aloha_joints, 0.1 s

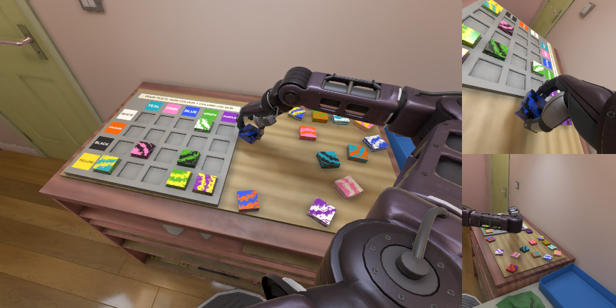R joints 80 83 -84 114 77 -52 18, 460 -317 969, -1 0 -100, 96 30 -1, 47, tips 13 9 104, 20 68 105, 5 68 105, -9 36 47, -18 35 42. Torso joints 662. Base. Head -31 50. Camera 116 -44 1379, 56 -33 -76, -52 -86 0
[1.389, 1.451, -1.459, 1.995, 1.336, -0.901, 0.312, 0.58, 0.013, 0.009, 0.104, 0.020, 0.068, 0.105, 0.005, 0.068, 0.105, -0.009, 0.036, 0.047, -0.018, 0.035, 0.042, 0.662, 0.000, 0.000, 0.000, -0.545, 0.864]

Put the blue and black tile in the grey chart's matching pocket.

[1.479, 1.298, -1.548, 1.987, 1.304, -0.907, 0.353, 0.39, 0.014, 0.028, 0.102, 0.019, 0.058, 0.104, 0.005, 0.059, 0.103, -0.009, 0.036, 0.046, -0.018, 0.035, 0.042, 0.661, 0.000, 0.000, 0.000, -0.544, 0.864]
